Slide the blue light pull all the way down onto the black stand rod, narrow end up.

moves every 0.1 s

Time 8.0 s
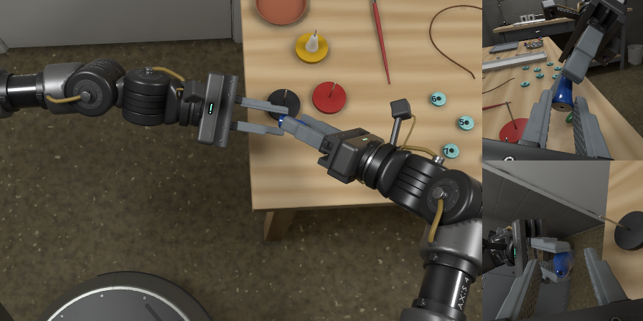C573 R523697330423531556557574536046e552659235 L521699330598509485483535408022e390696339

R499500500500500500460
R500500499500500500460
R501500499500500500471
hold
hold
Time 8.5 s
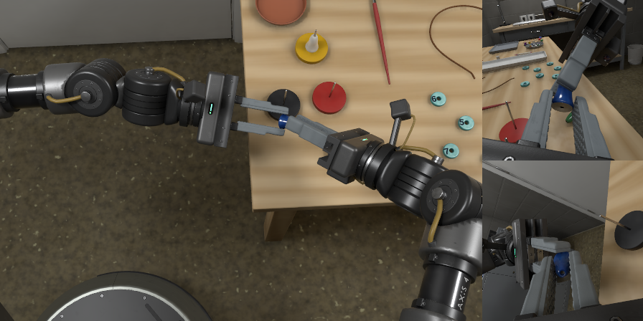C573 R523697330423531556556574537016e552659235 L521699330598509485483535408022e390696339

hold
R500499500 L499499500500500500530
hold
hold
R500500500 L500500500
hold
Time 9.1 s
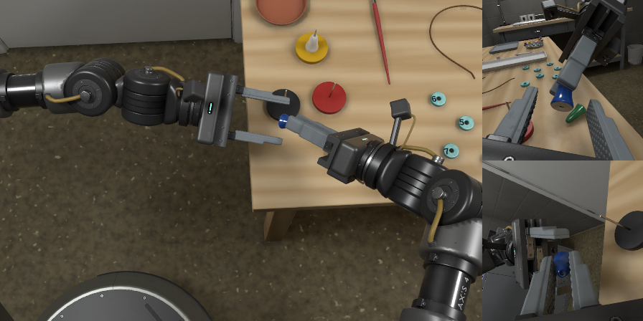C573 R523697330423531556557574536016e552659235 L521698330598509485483535408052e390696339

hold
L497500500
L491499501
R499499500500500499500 L482498503
R499498501499501497500 L473497504
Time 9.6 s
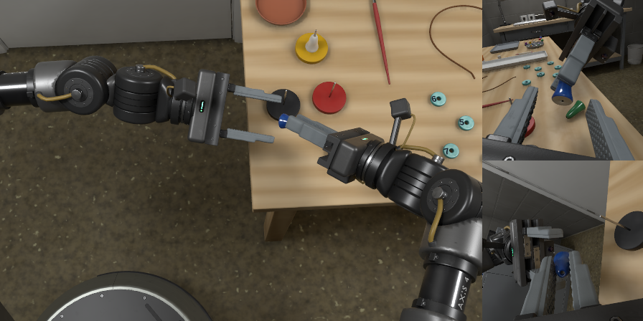C573 R523697330423532556557574536016e552659235 L517698331598509485483535408052e386695340

R500497502497501494500 L468498504
R500496503496502491500 L467497504
R500495505494502488500 L470497504
R500495507493503486500 L476498504
R500495510492503484500 L485499502
